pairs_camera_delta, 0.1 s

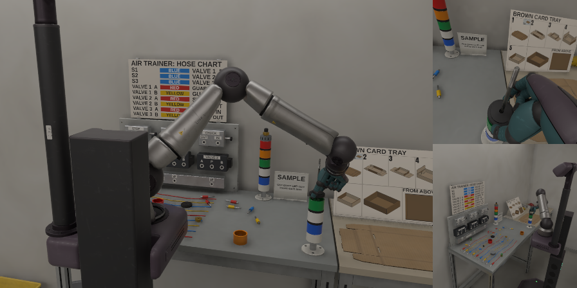R 330 155 1199, -34 81 48, 62 -18 76, 30, tips 15 15 124, 14 75 126, 6 44 68, -10 41 61, -21 40 55. Base. Camera 641, 1 -97 -24

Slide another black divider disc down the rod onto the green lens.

position x=-1 y=+12 z=+3 rotation rx=+0.0 ry=+0.1 rz=-0.1 grip=-16 thumb thumb_x=+0 thumb_y=+4 thumb_z=-1 index index_x=+0 index_y=-4 index_z=+0 middle middle_x=+0 middle_y=+0 middle_z=+0 ring ring_x=+0 ring_y=+0 ring_z=+0 little little_x=+0 little_y=+0 little_z=+0 | base forward=+0 left=+0 turn_left=+0.0
